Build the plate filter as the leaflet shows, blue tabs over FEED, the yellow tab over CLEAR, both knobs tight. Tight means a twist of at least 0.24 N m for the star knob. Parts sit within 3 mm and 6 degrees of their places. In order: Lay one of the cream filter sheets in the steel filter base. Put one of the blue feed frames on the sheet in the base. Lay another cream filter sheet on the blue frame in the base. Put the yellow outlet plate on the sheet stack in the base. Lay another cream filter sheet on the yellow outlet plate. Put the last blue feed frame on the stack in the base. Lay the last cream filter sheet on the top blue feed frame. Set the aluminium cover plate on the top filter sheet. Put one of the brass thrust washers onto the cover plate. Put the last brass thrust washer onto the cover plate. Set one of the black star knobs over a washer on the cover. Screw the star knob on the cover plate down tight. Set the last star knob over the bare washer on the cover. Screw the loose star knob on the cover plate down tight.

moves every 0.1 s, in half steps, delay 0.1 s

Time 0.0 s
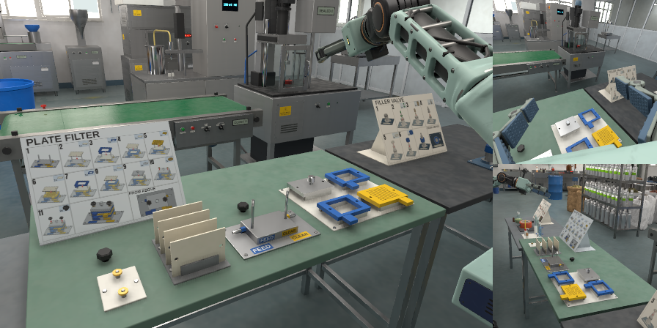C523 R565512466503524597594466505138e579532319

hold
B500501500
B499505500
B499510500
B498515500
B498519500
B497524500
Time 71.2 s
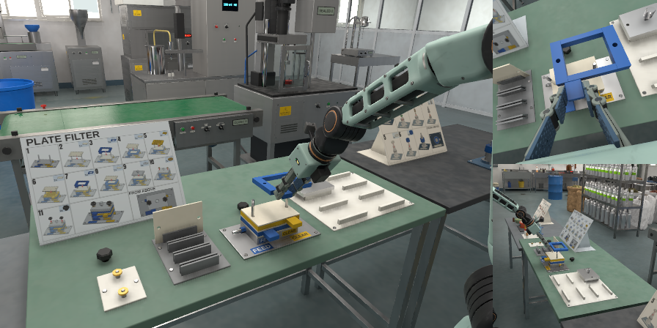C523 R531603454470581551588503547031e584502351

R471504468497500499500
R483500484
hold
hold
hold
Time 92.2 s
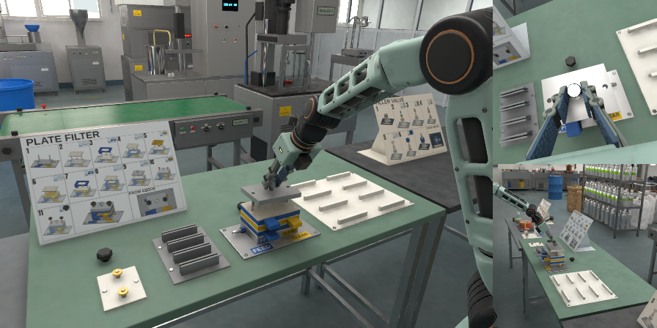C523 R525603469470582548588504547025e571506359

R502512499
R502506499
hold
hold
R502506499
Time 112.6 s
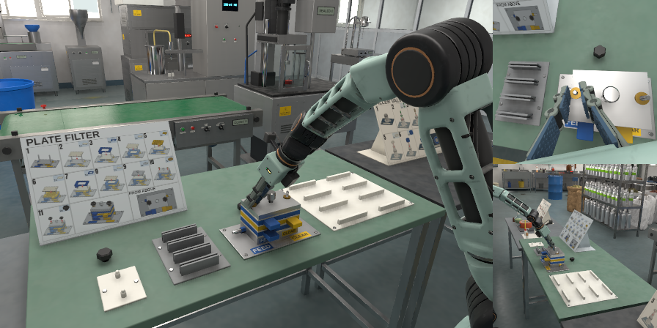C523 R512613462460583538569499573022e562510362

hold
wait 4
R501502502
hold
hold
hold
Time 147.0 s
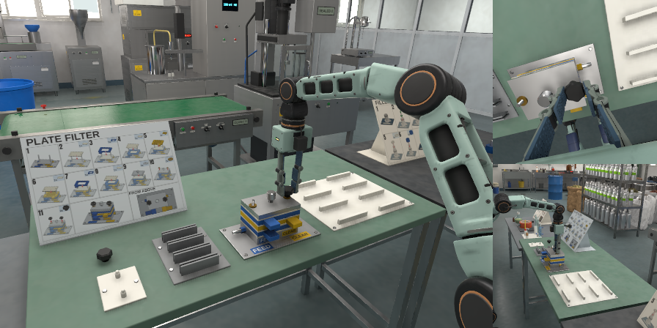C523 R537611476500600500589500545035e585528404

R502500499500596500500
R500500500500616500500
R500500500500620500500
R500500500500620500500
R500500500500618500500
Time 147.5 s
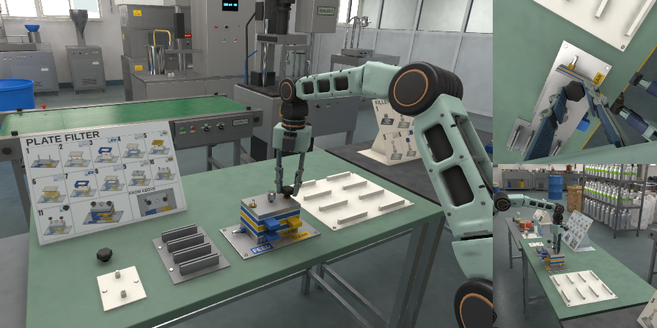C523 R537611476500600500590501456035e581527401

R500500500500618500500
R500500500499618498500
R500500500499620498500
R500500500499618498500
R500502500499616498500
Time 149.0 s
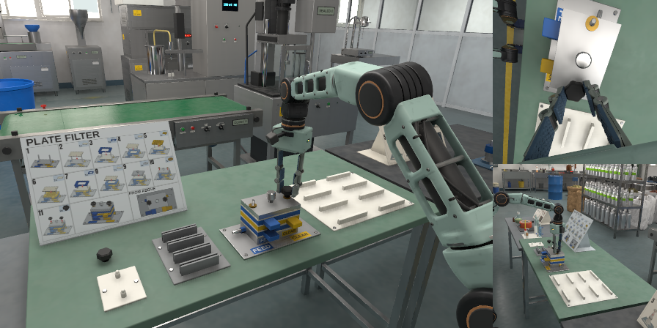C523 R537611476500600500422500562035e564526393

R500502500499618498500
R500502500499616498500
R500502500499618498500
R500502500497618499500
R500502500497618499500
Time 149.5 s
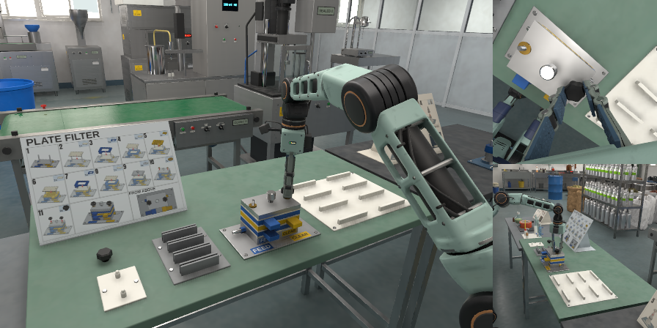C523 R537611476500600500522500597035e557528391

R500502500497618499500
R500500500497608499500
R500500500499570498500
hold
R500500500500504500500
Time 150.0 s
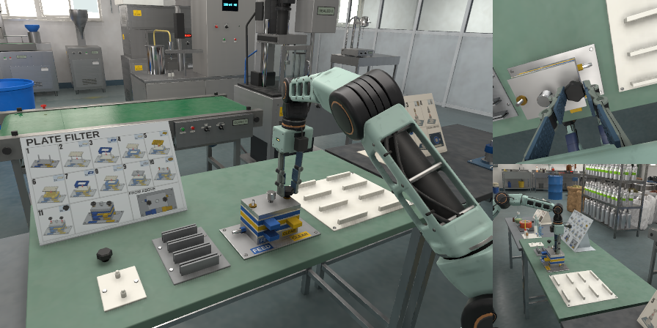C523 R537611476500600500589500547035e552530390

hold
R500500500500500500512
hold
hold
hold
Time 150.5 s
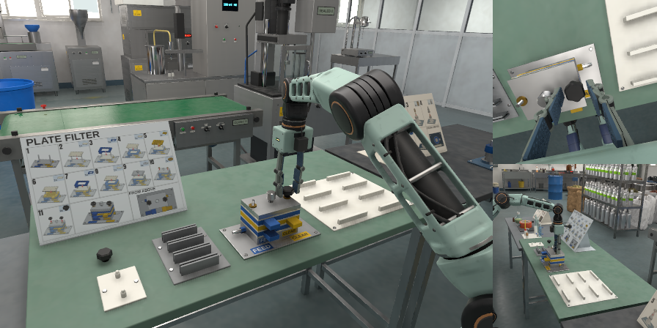C523 R537611476499600500589501546047e552531390

R500500500500494500500
R500500500500456500500
R500500500500416500500
R500500500500400500500
R500500500500396500500
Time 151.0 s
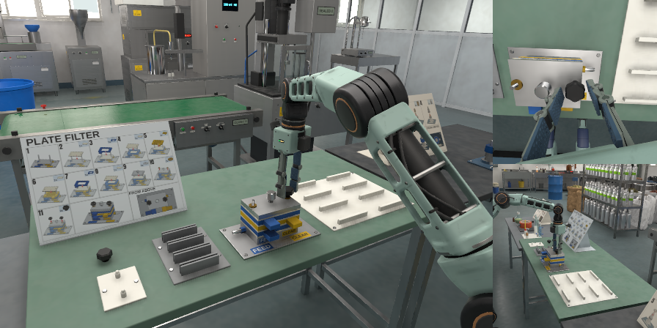C523 R537611476500600499562500578047e554530390

R502500499501396502500
R500500500501394502500
R500500500500396500500
R500500500500398500500
R500500500501396502500
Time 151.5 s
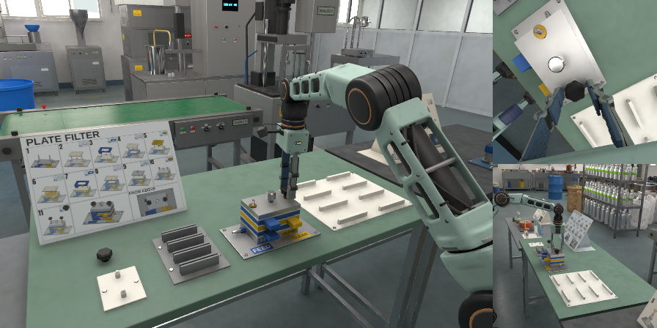C523 R537611476500600499468501595047e559528392

R500500500501394502500
R500500500500396500500
R500500500500396500500
R502500499500396500500
R502500499500396500500
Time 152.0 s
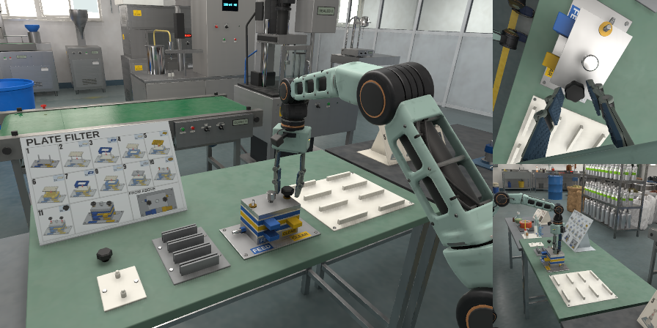C523 R537611476501600500403501525047e565526394

R500500500500398500500
R498500501500402500500
R500500500500440500500
hold
R500500500500498500500
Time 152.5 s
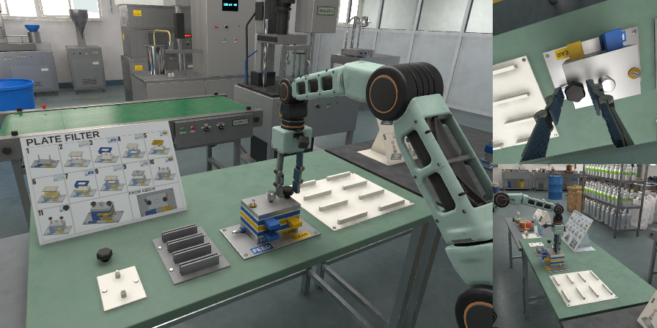C523 R537611476501600500413501451047e569526395

R498500501500500500483
R500500500
hold
hold
hold
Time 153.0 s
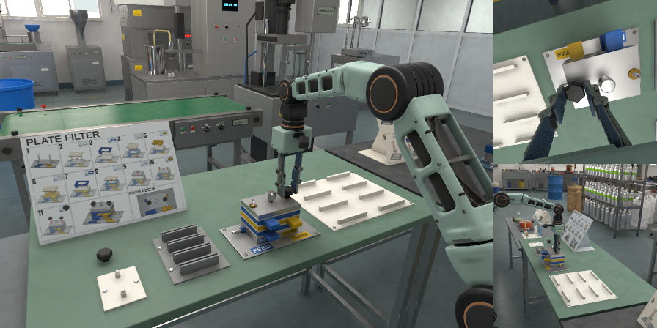C523 R537611476501600500413501451035e569526395

hold
R500500500500508500494
R500500500500544500500
R500500500500584500500
R500500500500602500500
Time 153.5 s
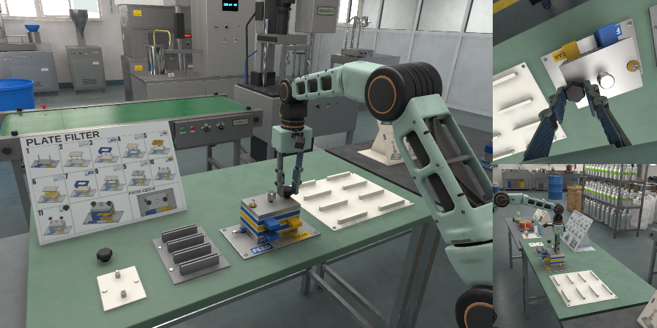C523 R537611476501600500404501472035e568526395

R500500500500606500500
R501500502500606500500
R501500502500606500500
R501500502500608500500
R500500500499608498500
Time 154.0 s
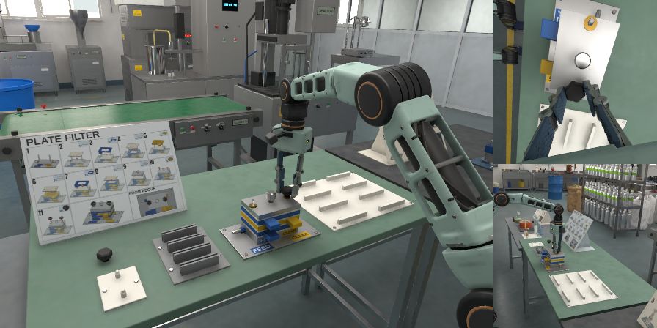C523 R537611476500600500423500564035e563527393

R499500498500606500500
R500500500500606500500
R502500499499608498500
R500500500499604498500
R499500498500584500500e477508493
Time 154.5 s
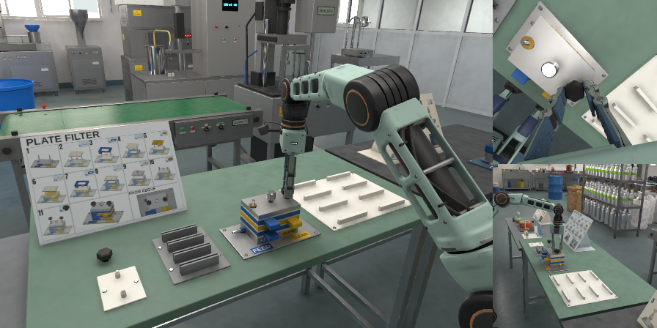C523 R537611476500600499512501599035e558528392

R497500499500564500500
R498500501500556500500
R500500500500554500500
R502500499500554500500
R500500500499554498500
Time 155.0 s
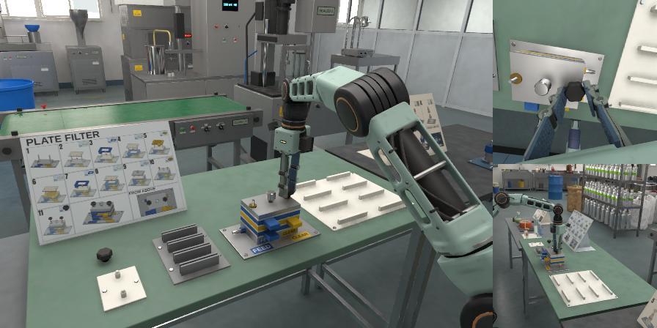C523 R537611476499600500565500576035e554530390

R498500501499554498500
R500500500500550500500
R502500499500532500500
R500500500500512500500
hold
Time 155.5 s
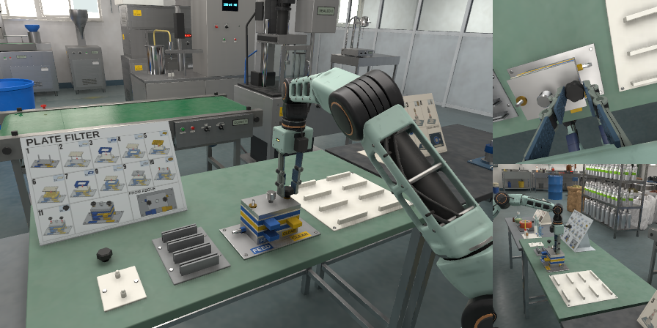C523 R537611476500600500589500546034e552531390

hold
R500500500500500500514
hold
hold
hold
hold
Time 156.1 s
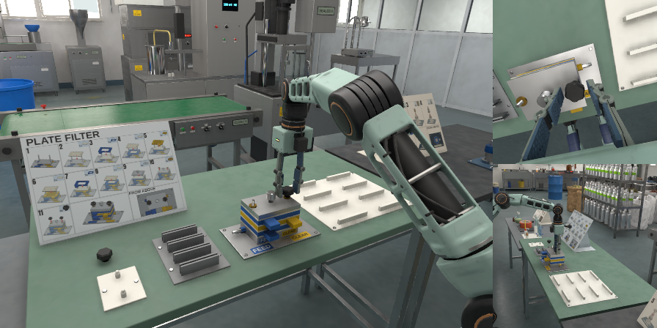C523 R537611476500600500589500546048e552531390

hold
R500480500
R495458499
R472448489502496503500
R443454476507492508500
R415470463511488510500
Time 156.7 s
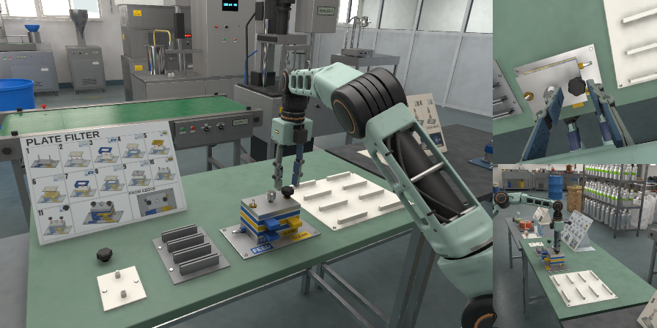C523 R535604475499600500588501547048e552529388

R399490456512484512506
R390504454513484513500
R390510454513484513500
R390514454513484513500
R392520456513484513500
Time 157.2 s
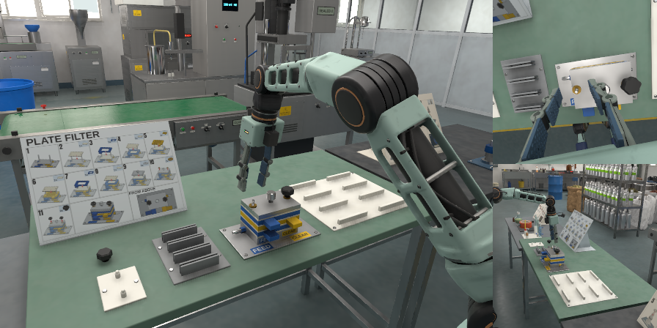C523 R508601464487599511581504559054e549523375

R394526456513484513500
R396530455513484513500
R399534456513486513500
R397536457513486513500
R397538457513484513500
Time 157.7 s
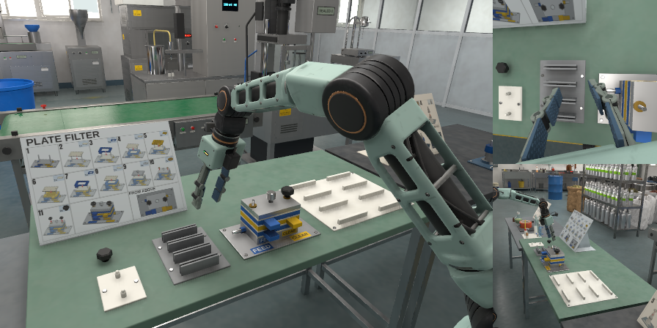C523 R478608452473594520570505571054e543523366

R396538455513484513500
R396536455513486513500
R396536455513486513500
R395536458514484515500
R398534459514484515500
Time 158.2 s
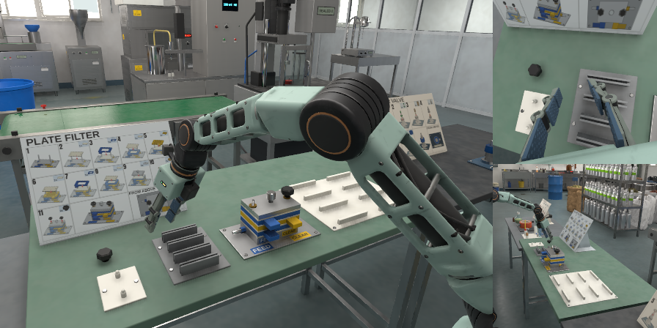C523 R449619440460588526559504581054e535529361

R408532460512486512500
R421528466511488510500
R445520479508492509500
R465512488504496507500
R484504496502498503500
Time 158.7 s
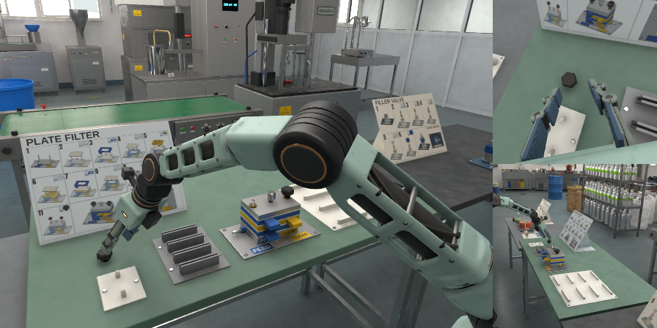C523 R426627431448581529549500587054e526538359

hold
hold
hold
R500500500
hold
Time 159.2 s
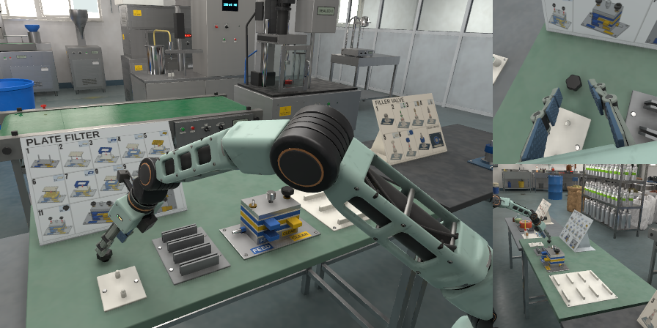C523 R424627430447580529548500588054e526539359

R494506501
R486520504
R477532509
R472536512
R475534513
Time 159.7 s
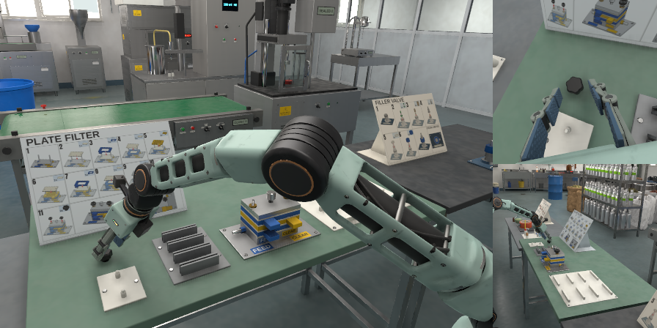C523 R421632431447580529548500588054e523543360

R481528511
R490516506
R495508503
hold
R500500500
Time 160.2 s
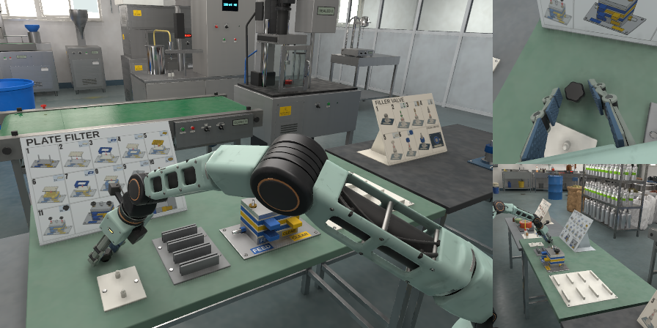C523 R417638433447580529548500588054e520550363

R502500499500500500460
R500500500500500500460
R500500500500500500460
R500500500500500500460
R500500500500500500464
hold
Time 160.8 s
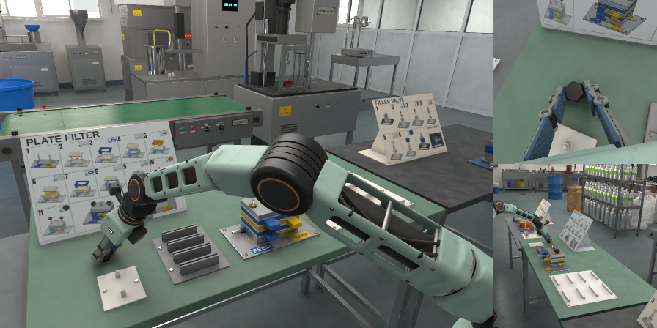C523 R417638433447580529548500588035e520550363

hold
hold
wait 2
R500478500
R505454501
R531434509500502500500
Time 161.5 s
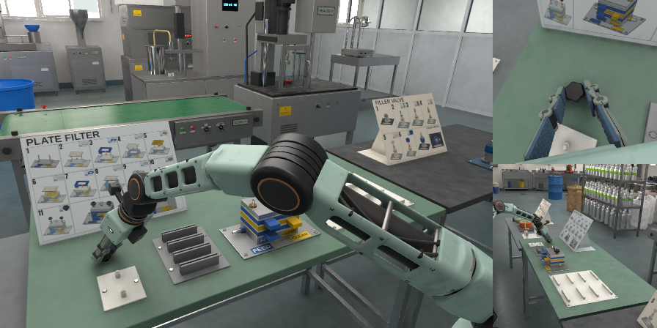C523 R417636433447580529548500588034e520549363

R558428519500506500500
R585440528500510500500
R602460534499512498500
R612470538499514498500
R613470537499514498500
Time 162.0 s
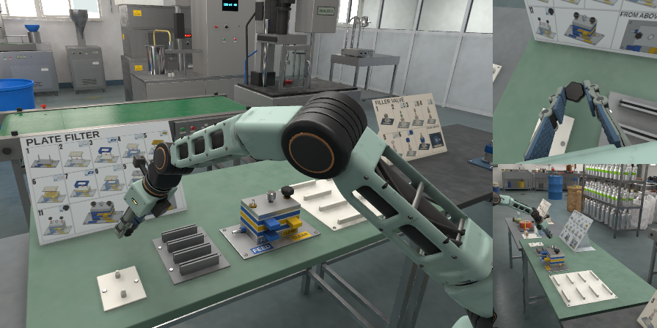C523 R435620439448579533554500584034e531532360

R611472536499512498500
R614472538499512498500
R612472538499514498500
R612472538501514497500
R611472536500512496500
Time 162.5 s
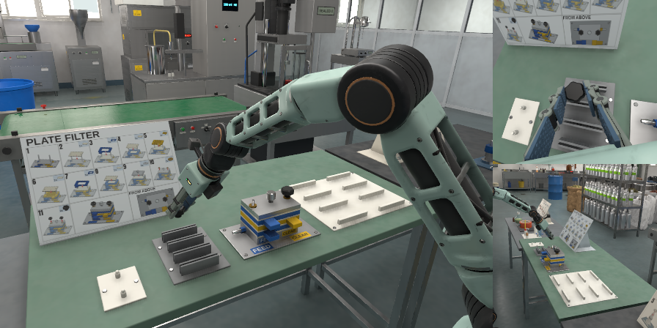C523 R466612449452579539564501577034e548517360

R613472540499514498500
R611472536499514498500
R612474535499514498500
R601480528499514498500
R589486523499516498500
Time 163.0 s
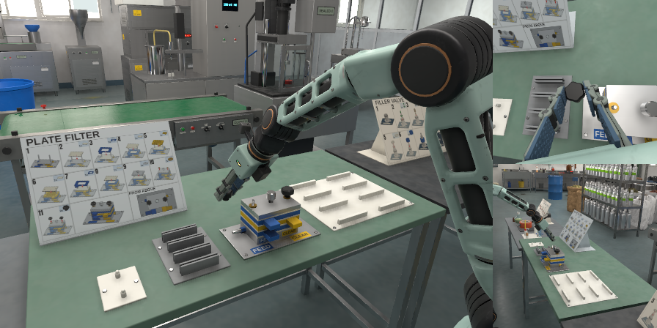C523 R497604458458580544573500568034e564509358

R564496513499514498500
R539502502500510500500
R518504499502506499500
R506502499
hold
